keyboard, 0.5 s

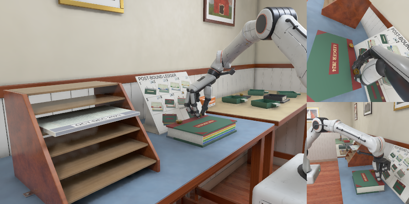R 220 271 1162, 0 100 1, -98 0 -18, 16, tips 12 46 177, 39 78 178, 16 89 178, -14 60 88, -31 58 79. Base. Camera 351, 0 18 98, 100 2 0

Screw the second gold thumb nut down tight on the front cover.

> f1 x13 thumb 7 0 -1 index -5 6 0 middle -6 -3 0
